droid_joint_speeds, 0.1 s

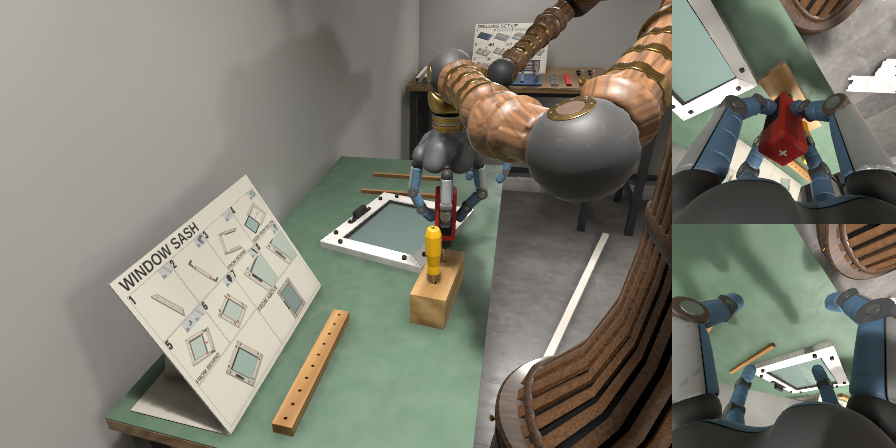R joints 89 81 -132 138 44 -54 -22, 408 -311 79, 23 20 -95, 6 97 22, 149, tips 0 -84 179, 85 0 179, 0 84 179, -84 0 179. L joints 62 73 -103 135 69 -92 76, 465 204 185, -1 -1 -100, -100 -3 1, 35, tips 0 26 178, 27 0 179, 0 -28 178, -27 0 178. Torso joints 467. Base. Camera 442 1147 653, 23 -86 -46, -97 -23 -6

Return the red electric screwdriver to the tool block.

[0.00, 0.00, 0.01, 0.01, 0.01, 0.00, 0.00, 0.24, 0.000, 0.000, 0.000, 0.000, 0.000, 0.000, 0.000, 0.000, 0.000, 0.000, 0.000, 0.000, 0.02, -0.02, -0.10, -0.03, -0.08, 0.07, -0.03, 0.90, 0.000, 0.000, 0.000, 0.000, 0.000, 0.000, 0.000, 0.000, 0.000, 0.000, 0.000, 0.000, -0.003, 0.000, 0.000, 0.00]
